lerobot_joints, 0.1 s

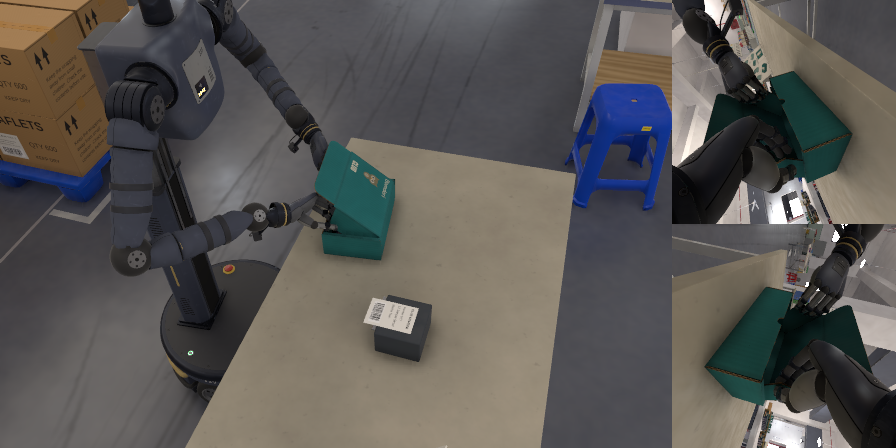R joints -2 40 -43 113 -15 -15 -25, 460 -108 107, 89 -2 -46, 7 99 8, 0, tips 14 35 124, 18 47 123, 3 49 125, -12 52 121, -27 57 109. L joints -3 43 -44 114 -10 -14 -35, 448 109 106, 90 -1 -43, 1 100 0, 17, tips 15 -29 124, 21 -60 124, 5 -62 125, -13 -63 121, -27 -69 109. Torso joints 822. Base. Camera 800 -1213 1264, -20 68 -71, 97 22 -7
{"right_j1.pos": -2.1, "right_j2.pos": 40.5, "right_j3.pos": -43.4, "right_j4.pos": 113.1, "right_j5.pos": -15.0, "right_j6.pos": -14.6, "right_j7.pos": -24.5, "right_grip.pos": 0, "right_thumb_x.pos": 13.7, "right_thumb_y.pos": 34.7, "right_thumb_z.pos": 123.9, "right_index_x.pos": 18.3, "right_index_y.pos": 47.1, "right_index_z.pos": 123.1, "right_middle_x.pos": 2.8, "right_middle_y.pos": 48.6, "right_middle_z.pos": 125.4, "right_ring_x.pos": -12.4, "right_ring_y.pos": 51.5, "right_ring_z.pos": 120.8, "right_little_x.pos": -27.0, "right_little_y.pos": 57.0, "right_little_z.pos": 108.9, "left_j1.pos": -2.6, "left_j2.pos": 42.5, "left_j3.pos": -44.1, "left_j4.pos": 114.2, "left_j5.pos": -9.6, "left_j6.pos": -13.7, "left_j7.pos": -34.8, "left_grip.pos": 17, "left_thumb_x.pos": 15.3, "left_thumb_y.pos": -29.4, "left_thumb_z.pos": 123.8, "left_index_x.pos": 21.2, "left_index_y.pos": -60.4, "left_index_z.pos": 124.1, "left_middle_x.pos": 4.6, "left_middle_y.pos": -62.0, "left_middle_z.pos": 124.6, "left_ring_x.pos": -12.8, "left_ring_y.pos": -62.9, "left_ring_z.pos": 121.0, "left_little_x.pos": -27.4, "left_little_y.pos": -69.0, "left_little_z.pos": 108.6, "t1.pos": 821.6, "forward.pos": 0.0, "left.pos": 0.0, "turn_left.pos": 0.0}

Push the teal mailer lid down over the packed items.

{"right_j1.pos": -1.9, "right_j2.pos": 40.4, "right_j3.pos": -43.4, "right_j4.pos": 112.8, "right_j5.pos": -14.9, "right_j6.pos": -14.5, "right_j7.pos": -24.5, "right_grip.pos": 0, "right_thumb_x.pos": 16.8, "right_thumb_y.pos": 53.0, "right_thumb_z.pos": 117.1, "right_index_x.pos": 19.3, "right_index_y.pos": 37.1, "right_index_z.pos": 118.1, "right_middle_x.pos": 4.9, "right_middle_y.pos": 41.6, "right_middle_z.pos": 121.3, "right_ring_x.pos": -12.4, "right_ring_y.pos": 50.9, "right_ring_z.pos": 120.7, "right_little_x.pos": -27.1, "right_little_y.pos": 57.0, "right_little_z.pos": 108.9, "left_j1.pos": -7.2, "left_j2.pos": 46.8, "left_j3.pos": -42.3, "left_j4.pos": 120.6, "left_j5.pos": -9.0, "left_j6.pos": -16.1, "left_j7.pos": -33.5, "left_grip.pos": 25, "left_thumb_x.pos": 15.4, "left_thumb_y.pos": -27.6, "left_thumb_z.pos": 123.8, "left_index_x.pos": 21.4, "left_index_y.pos": -66.7, "left_index_z.pos": 124.9, "left_middle_x.pos": 4.6, "left_middle_y.pos": -66.4, "left_middle_z.pos": 125.4, "left_ring_x.pos": -12.7, "left_ring_y.pos": -66.5, "left_ring_z.pos": 121.8, "left_little_x.pos": -27.4, "left_little_y.pos": -69.2, "left_little_z.pos": 108.6, "t1.pos": 821.6, "forward.pos": 0.1, "left.pos": 0.0, "turn_left.pos": 0.0}
